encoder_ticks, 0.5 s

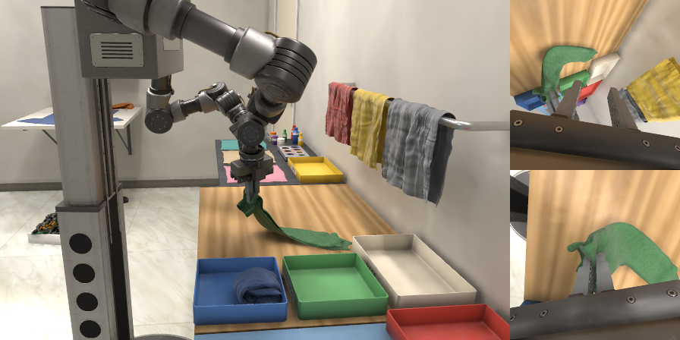R joints 68 10 -115 106 -54 -30 55, 348 -33 129, 1 20 -98, 84 53 12, 6. L joints -16 17 14 129 -71 -30 169, 380 201 230, 58 -58 -57, 77 15 62, 41. Torso joints 941. Base. Camera 362 -1164 537, -1 96 -28, 100 1 1
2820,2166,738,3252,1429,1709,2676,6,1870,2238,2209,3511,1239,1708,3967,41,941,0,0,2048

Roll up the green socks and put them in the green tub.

2882,2262,811,3330,1481,1798,2617,4,1870,2238,2209,3510,1240,1708,3966,41,942,0,0,2048
